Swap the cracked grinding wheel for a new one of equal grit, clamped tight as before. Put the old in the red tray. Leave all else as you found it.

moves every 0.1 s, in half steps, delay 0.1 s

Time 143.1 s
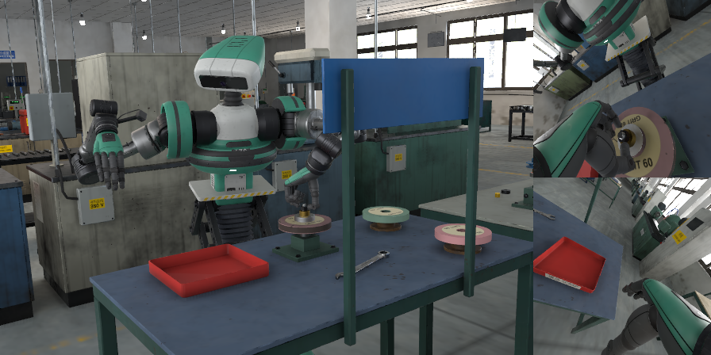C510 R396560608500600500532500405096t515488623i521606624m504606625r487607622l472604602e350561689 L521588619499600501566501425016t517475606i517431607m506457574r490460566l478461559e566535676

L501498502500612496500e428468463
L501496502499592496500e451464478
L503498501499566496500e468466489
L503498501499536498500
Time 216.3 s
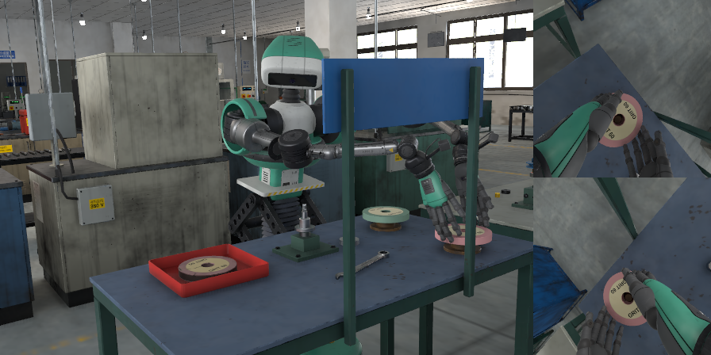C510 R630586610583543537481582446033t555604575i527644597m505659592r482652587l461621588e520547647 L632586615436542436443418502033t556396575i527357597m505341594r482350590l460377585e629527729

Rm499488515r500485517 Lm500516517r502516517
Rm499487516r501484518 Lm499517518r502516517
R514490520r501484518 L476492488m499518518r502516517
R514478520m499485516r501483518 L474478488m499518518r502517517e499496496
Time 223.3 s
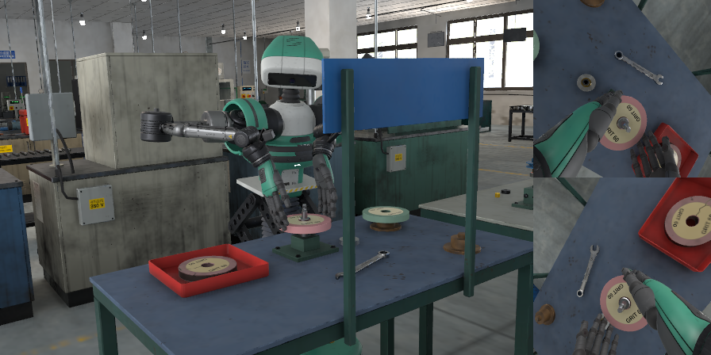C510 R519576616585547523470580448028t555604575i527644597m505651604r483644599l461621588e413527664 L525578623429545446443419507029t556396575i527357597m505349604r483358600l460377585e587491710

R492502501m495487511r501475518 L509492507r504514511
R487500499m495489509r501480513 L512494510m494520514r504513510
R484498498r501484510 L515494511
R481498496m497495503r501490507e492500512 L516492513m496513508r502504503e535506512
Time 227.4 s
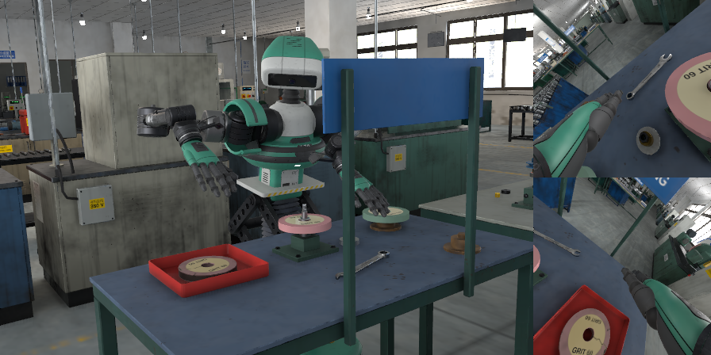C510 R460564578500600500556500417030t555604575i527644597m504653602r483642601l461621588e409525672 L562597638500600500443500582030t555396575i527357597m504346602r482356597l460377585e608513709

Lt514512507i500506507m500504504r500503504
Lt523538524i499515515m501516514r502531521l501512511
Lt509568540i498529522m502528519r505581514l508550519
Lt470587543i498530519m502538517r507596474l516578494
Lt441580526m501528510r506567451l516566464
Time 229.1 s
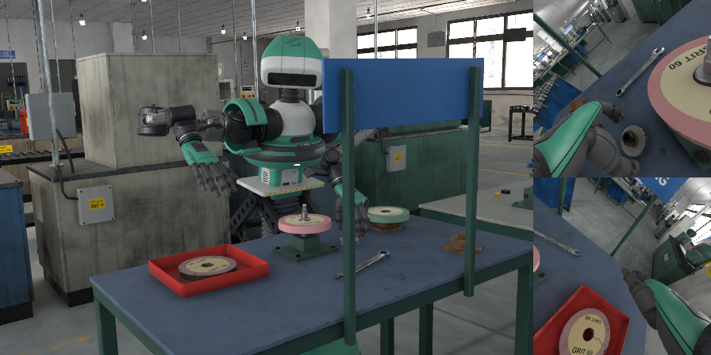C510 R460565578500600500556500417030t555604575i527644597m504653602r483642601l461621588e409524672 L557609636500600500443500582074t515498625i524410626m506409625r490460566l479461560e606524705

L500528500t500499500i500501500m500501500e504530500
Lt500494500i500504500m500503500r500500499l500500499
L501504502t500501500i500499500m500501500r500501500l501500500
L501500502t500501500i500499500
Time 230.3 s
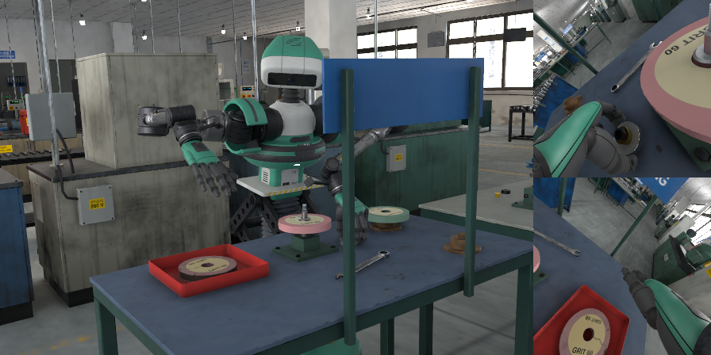C510 R460564578500600500556500417030t555604575i527644597m504653602r483642601l461621588e409524672 L557614636500600500443500582057t515490625i524418626m506419625r490460566l478461560e606530704

Li500505500m500505500
Lt500499500i500501500m500501500
Lt500494499i500501499m500502499r500500499l501500499
Lt500488499i499504499m500504498r500500497l501500497
Lt501486498i499506499m500506498
Lt501488499r500500497l501500497
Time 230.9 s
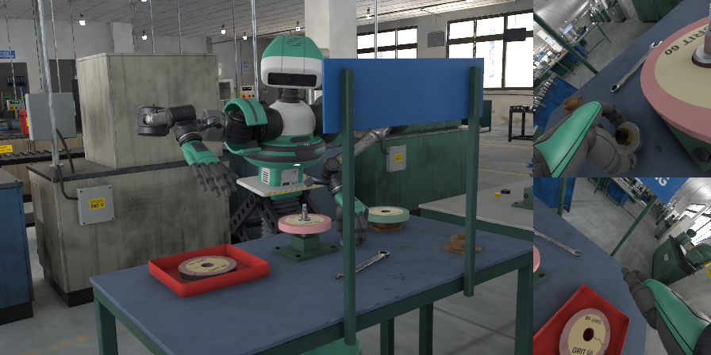C510 R460564578500600500556500417030t555604575i527644597m504653602r483642601l461621588e409524672 L557614636500600500443500582053t515489624i524420625m506422625r490460565l479461559e606530704

L500498500t501486499i500508500m500508499r500500497l501500497
L500496500r500500497
L500494500r500500497l500500498
L500484500i499507499r500500497l500500498
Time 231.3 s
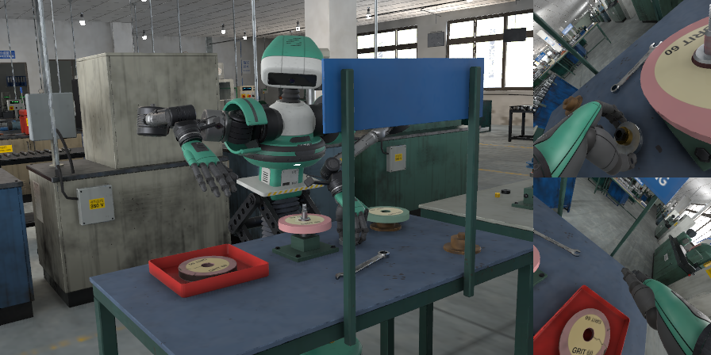C510 R460564578500600500556500417030t555604575i527644597m504653602r483642601l461621588e409524672 L557614636500600500443500582052t515488624i524421626m506423625r490460561l480461555e606530704

L500462500
L500438500r500499498l500499498
L500414500e509456512
L500398500e508448514
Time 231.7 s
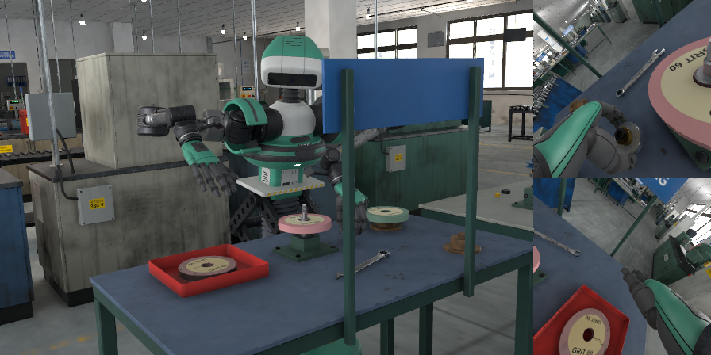C510 R460565578500600500556500417030t555604575i527644597m504653602r483642601l461621588e409524672 L558605636500600500443500582052t515488624i524421625m506423625r491459558l479460552e607526706

L498390501r499499498l500499499e506446517
L495394498e501450515
L479404491e486458503
L460422479r500498499l500499499
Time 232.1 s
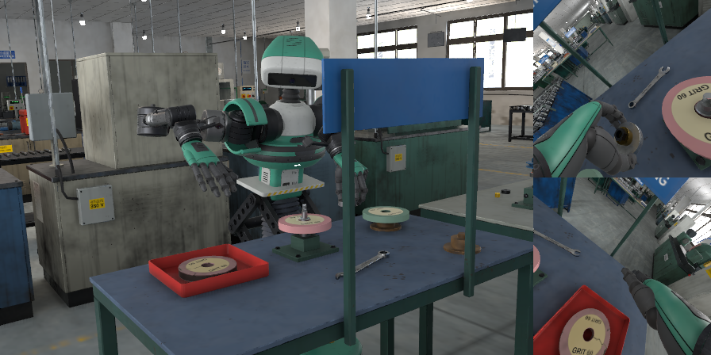C510 R460564578500600500556500417030t555604575i527644597m504653602r483642601l461621588e409525672 L557582635500600500443500582052t515488624i524421625m506423625r490458556l478459551e609515709

L438454466
L426484458e436520456
L421500455e435550452
L423504457e431568454
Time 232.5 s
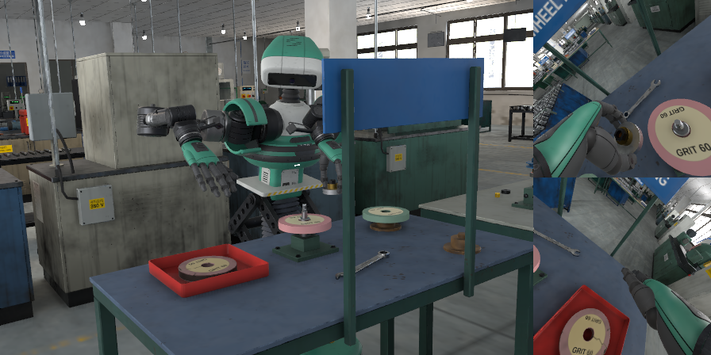C510 R460565578500600500556500417030t555604575i527644597m504653602r483642601l461621588e409525672 L543574628500600501443499582052t515488624i524421625m506423625r490457556l478458550e598513703

L424504458e423556461
L427504461e421528472
L438502468
L457500478
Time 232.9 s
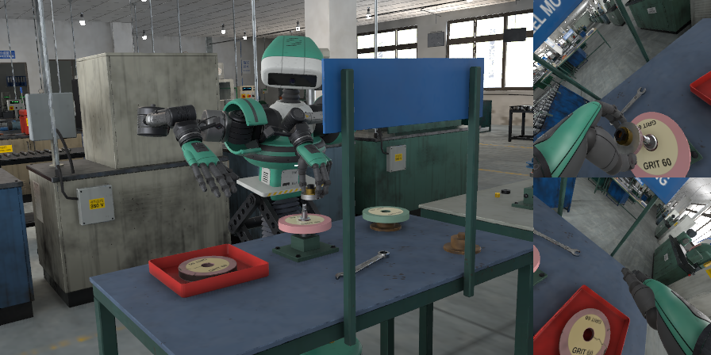C510 R460565578500600500556500417030t555604575i527644597m504653602r483642601l461621588e409525672 L527575619500600501443499582052t515488624i524421625m506423625r490457556l478458550e582524695

L480500488
hold
hold
L501498502
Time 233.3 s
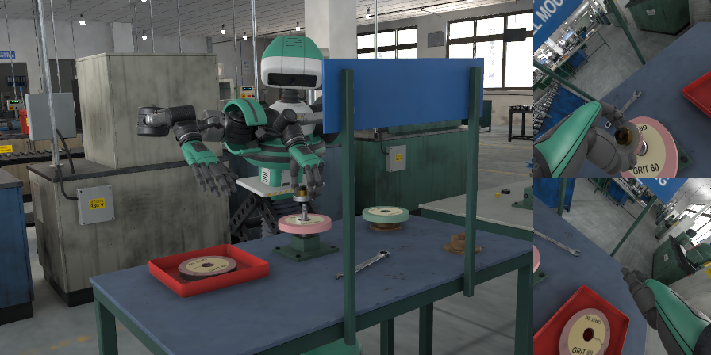C510 R460564578500600500556500417030t555604575i527644597m504653602r483642601l461621588e409525672 L523575617500600500443499582052t515488624i524421625m506423625r490457556l478458550e575525693

L499500503
L502508510499500498500
L503516514
L504524511e511520500
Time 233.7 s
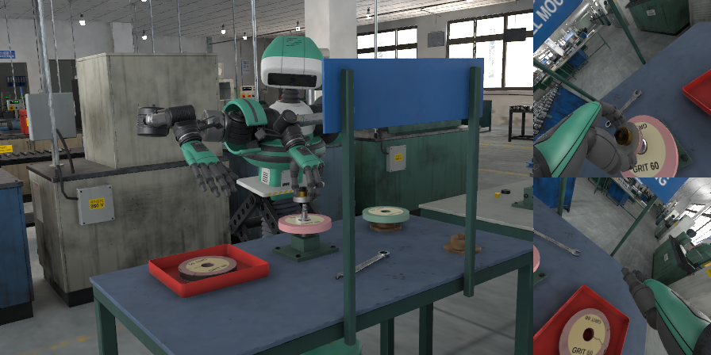C510 R460565578500600500556500417030t555604575i527644597m504653602r483642601l461621588e409525672 L523577618500600500443500582052t515488624i524421625m506423625r490457556l478458550e576525694

L502530506e506534498
L501530502
L501526502
L501512502499500498500
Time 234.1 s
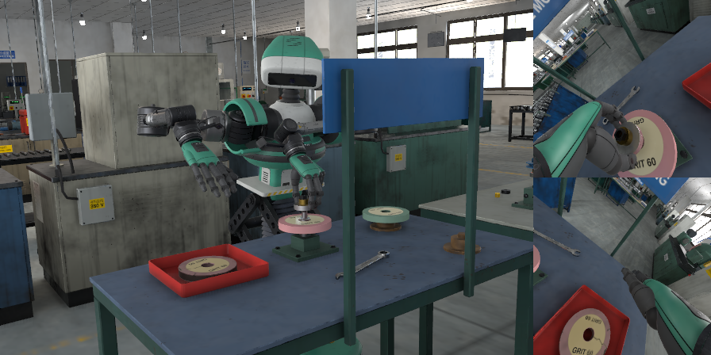C510 R460565578500600500556500417030t555604575i527644597m504653602r483642601l461621588e409525672 L523583619500600500443500582052t515488624i524421625m506423625r490457556l478458550e577530693

hold
L498498501
hold
L500500500
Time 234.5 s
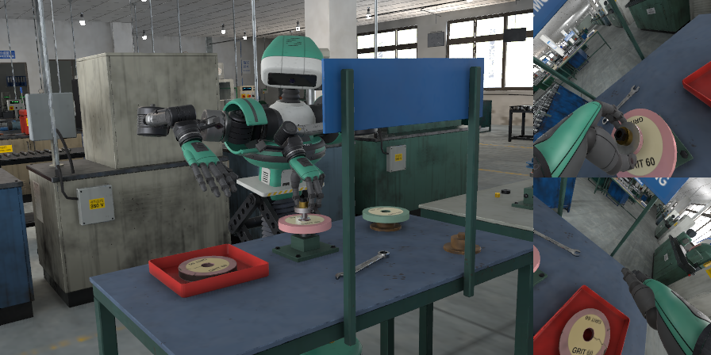C510 R460564578500600500556500417030t555604575i527644597m504653602r483642601l461621588e409524672 L523584619501600500443501582052t515488624i524421625m506423625r490457556l478458550e577531693

L500504500
L500508500e500516500
L500510500e500522500
L500512500e500520500
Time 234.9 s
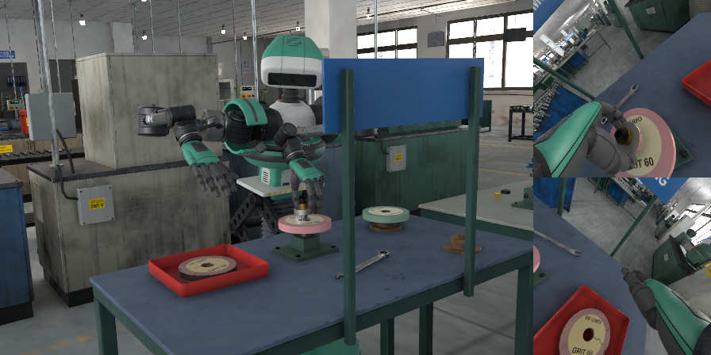C510 R460564578500600500556500417030t555604575i527644597m504653602r483642601l461621588e409524672 L523586619501600500443501582052t515488624i524421625m506423625r490457556l478458550e577533693

L502514499
L501516502
L501518502
L501516502
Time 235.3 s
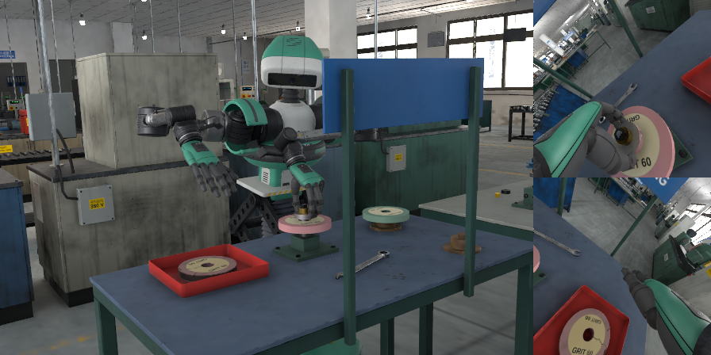C510 R460565578500600500556500417030t555604575i527644597m504653602r483642601l461621588e409525672 L523589619501600500443501582052t515488625i524421625m506423625r490457556l478458550e577536693

hold
hold
Rr500501499l500499500
Rt506497501i499497503m500497503
Rt521476514i495488512m499470520r500489509
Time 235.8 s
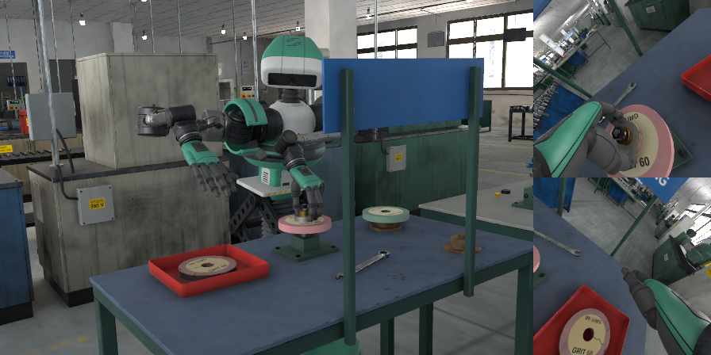C510 R460564578500600500556500417030t555604575i527644597m504653602r483642601l461620588e409525672 L523591619501600500443501582052t516488625i524421625m506423626r490457556l478458550e577537693

Rt519446533i491476521m500419517r502444520l503475513
Rt492420545i490468522m502400478r506407495l512435505
Rt448410535i494474515m502429454r507416454l516425476
Rt443435517m502473461r503457449l511451459
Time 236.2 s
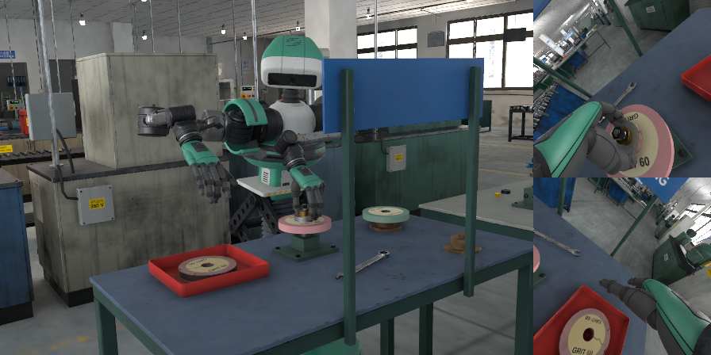C510 R460565578500600500556500417026t575554607i518621617m504571617r488582621l467588605e409525672 L523591619501600500443501582052t516488625i524421625m506423626r490457556l478458550e577537693

Rt463464501r501492469l508485465
Rt488486497m501499493
Rt493495498r500500495l502500494
Rr500500498l501501498
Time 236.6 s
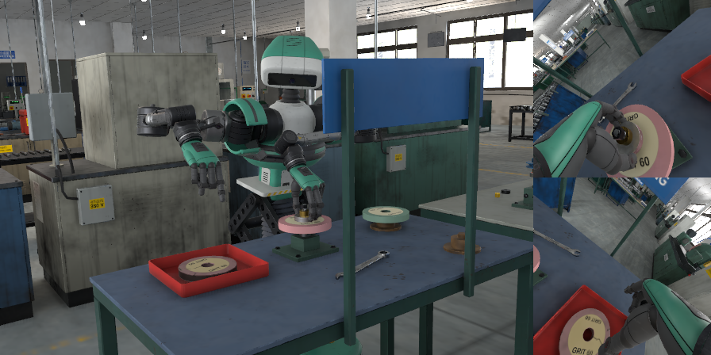C510 R460565578500600500556500417071t520489624i516606624m506544577r490540568l478538561e409525672 L523591619501600500443501582052t516488625i524421625m506423626r490457556l478458550e577537693

Re503480501
R498500501e502470506
R499502503e504466505
Re506462504
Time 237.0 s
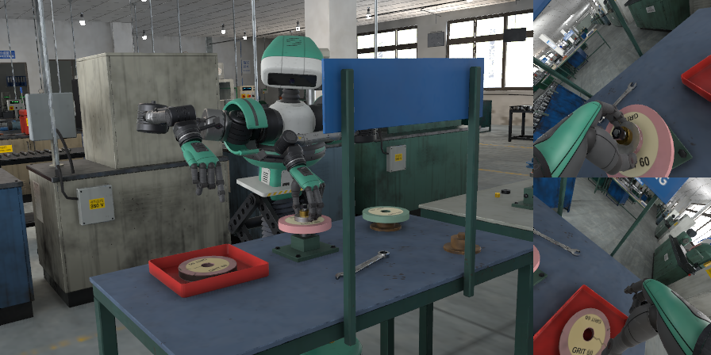C510 R460565578500600500556500417073t515488623i516606624m507544574r490540566l479539559e410521672 L523591619501600500443501582052t516488625i524421625m506423626r490457556l478458550e577537693

Re508460505
R498498501e510458505
R498500501501500497500e512456504
R498498501e514456503
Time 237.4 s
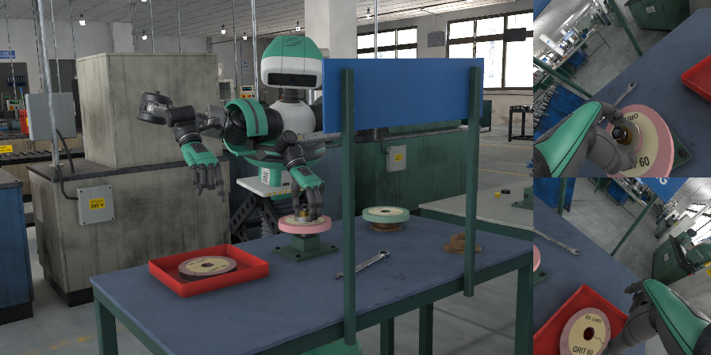C510 R460565578499600500557500418072t515488623i516606624m507544574r490540566l479539559e411513673 L523591619501600500443501582052t516488625i524421625m506423626r490457556l478458550e577537693

R497500503e519454504
R496500501500502500500e520454503
Re524454501
Re525456499
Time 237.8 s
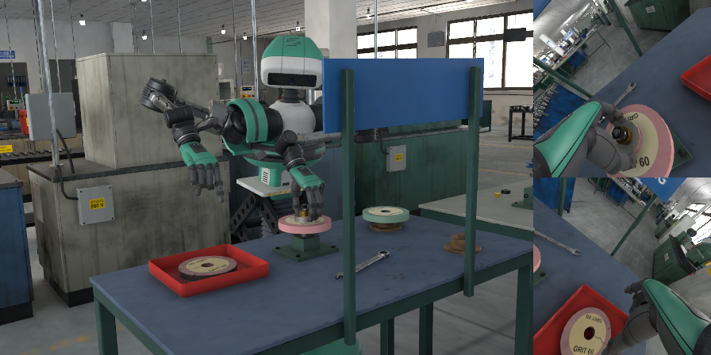C510 R460565578500600500557500418072t515488623i516606624m507544574r490540566l479539559e415503674 L523591619501600500443501582052t516488625i524421625m506423626r490457556l478458550e577537693

R499500503e525460499
Re525462499
Re527464498
R498498501500498500500t500506502i499497501e525472497 L500502500t499490499i499505500m500505499
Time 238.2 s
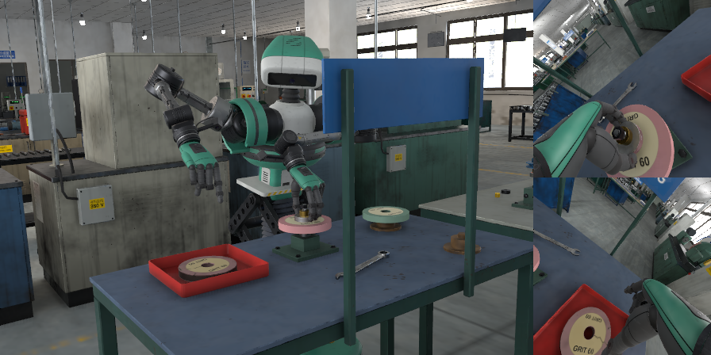C510 R460565578500600500557500418072t515488623i516606624m507544574r490540566l479539559e421494673 L523591619501600500443501582052t516488625i524421625m506423626r490457556l478458550e577537693

R498498501500490500500t500512502i499492502e501502497 Lt500497500i500502500m500502500
R500498500500478500500t500514501i500489502e474538495 Lt500501500i500499500m500499500
R502500499499464498500t500510499i500488500e459568488 L500500500t500501500i500499500m500499500
R502500499499452498500t500507496i500489495 Lt500502500i500498500m500498500
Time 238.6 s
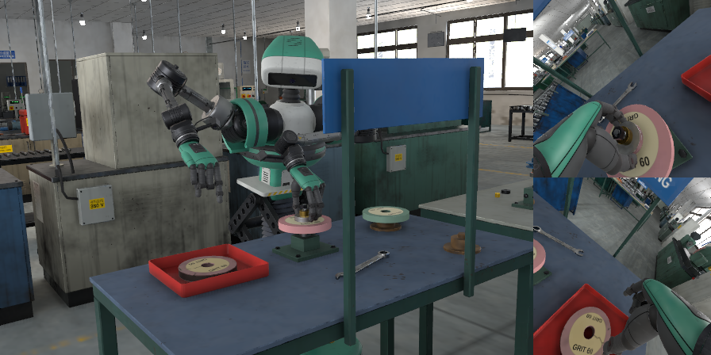C510 R460564578500600500563500422057t515499625i515598626m507544574r490540566l479539559e421494673 L524591619501600500443501582054t516489625i524420626m506422626r490457556l478458550e577537693

R502500499500442500500t500508490i500490489 L500498500t500502500i500498500m500498500
R502500499498436501500t501511483i501488483 Lt500505500i500495500m500492500r500501501l500501501
R502498499498434501500i501490487 L500496500t500509500i500490500m500488500r500501502l501503503
R500498500500436500500t500510491i501490493e515564449 L500490500i500490500m500488500r500502506l500501504
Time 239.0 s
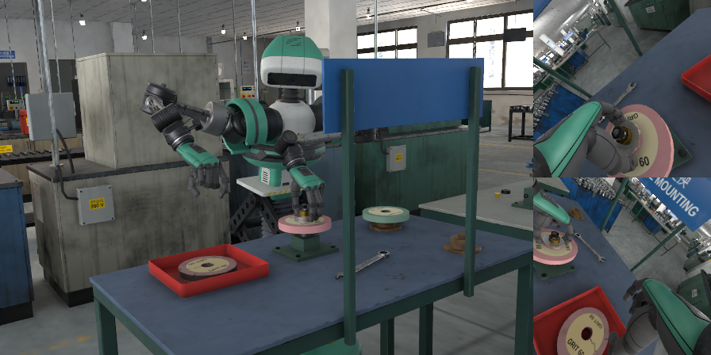C510 R460564578500600500589500454036t516512615i515581614m507544574r490540566l479539559e416510666 L523591619501600500443501582060t515492625i524417626m506418626r490457556l478459551e577537693

R496500501500446500500t500511497i501491499e520550452 L500478500r500501504l500501503
R494502502500456500500t500506498i501495498m500500499r500500499l500500499 L501466502r500503504l500500505
R493498503500462500500t500499500i500499500m500499500r500500499l500499500 L501460502r500501505
R493498503500456500500t501500500i500499500r500500499l500500501 L503444503l501500504
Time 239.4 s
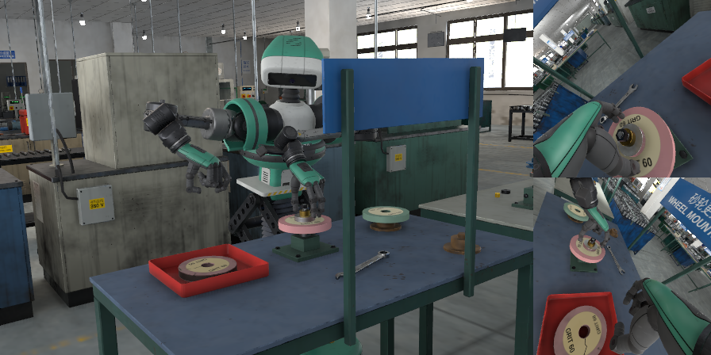C510 R460565578500600500600500494019t516523606i517570607m507544574r490540566l479539559e419521657 L523586619501600500443501582078t515499625i524407626m506406626r490459561l478461555e577535693

R498496501500446500500r500500501l500500501 L508418505r500499503e510456503
R500498500500438500500t500504500 L532420518e536442510
R500498500498436501500t500507498i501493498m500500499r500500499l501500499 L566448533e575456523
R500498500498436501500t501514495i502486494m500500497r500500497l501500497 L590474545e598476533
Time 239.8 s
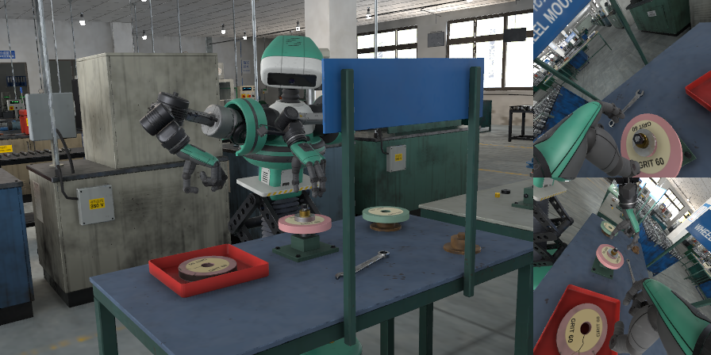C510 R459564578500600500595500532018t517523606i517569607m507543574r490540566l478539560e430515649 L526572621501600500443501582078t515500624i524407626m506406626r490460566l479461559e581527694

R500498500501434502500t500501500i500499500m500501500r500500499l501500500 L598488550
R500500500501440502500t500495502i499506503r500500501l500500501 L591494547
R500500500500450500500 L577498539
R499502503500456500500e556494479 L567498536
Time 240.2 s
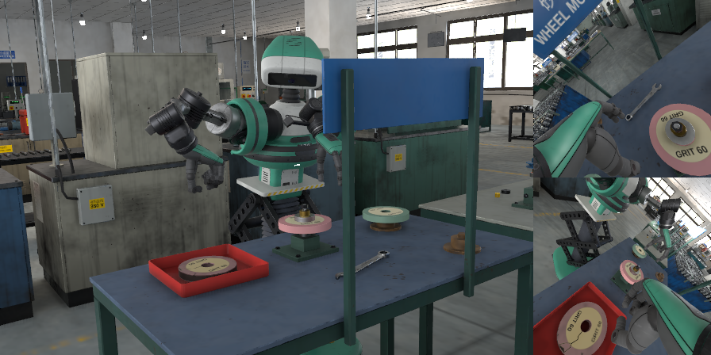C510 R460564578500600500569500572010t517529605i518564606m507544573r490540565l479539559e445514639 L546568630501600499443501582078t515500624i524407626m506406626r490460566l479461559e601524702

R510502509500450500500e556476489 L573496539
R529500519498442501500i500501500 L587496544
R552506536500436500500e502464512 L597496551e575500574
R571510546500436500500e487472516 L597496553e572500582
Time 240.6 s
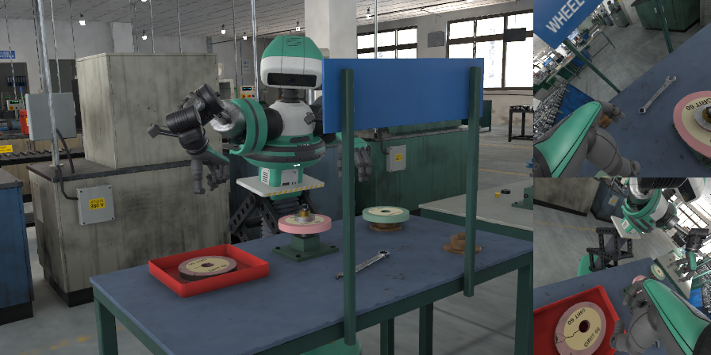C510 R463565580501600500537500593016t517525606i517568608m507544574r490540566l479539560e455511637 L562567638501600500443501582078t515500624i524407626m506406626r490460566l479461559e616525713

R579510551500434500500e485480512 L596494549e567504586
R584510551500434500500 L596494549500500500500e558510589
R585510553500436500500 L596492549e550518592
R585512553500436500500 L598496550e542518593
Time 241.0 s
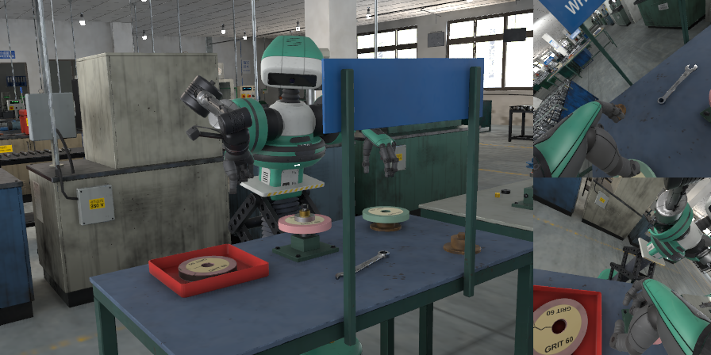C510 R479568590500600500489500599016t517525606i517569608m507544574r490540566l479539560e453505639 L583566649500600499444501583078t515500624i524407626m506406626r490460566l479461559e630526731

R585510553499436498500e525486499 L598494548
R585512553499436498500e524498495 L596496549
R582512552500436500500e532496494 L593494548
R582512552502436499500e538500492 L593494548
